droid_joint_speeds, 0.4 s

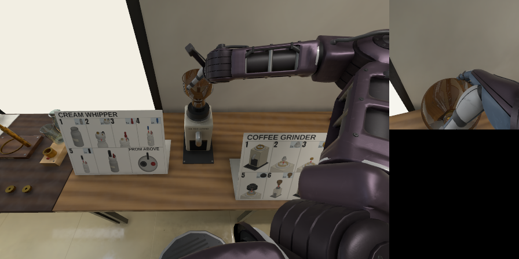R joints 114 58 -116 119 46 -70 141, 561 -221 383, 50 36 -78, 58 -82 0, 81, tips 14 -20 98, 18 97 99, 3 97 102, -11 95 99, -23 87 86. Torso joints 727. Base. Head -22 51. Camera 122 -31 702, 58 -23 -78, -37 -93 0

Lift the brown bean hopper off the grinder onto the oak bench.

[0.11, -0.01, 0.00, -0.01, 0.12, -0.02, -0.07, 0.00, 0.000, 0.000, 0.000, 0.000, 0.000, 0.000, 0.000, -0.002, 0.000, -0.002, -0.003, 0.003, 0.000, 0.000, 0.000, 0.002, 0.000, 0.000, 0.000, 0.00, 0.00]
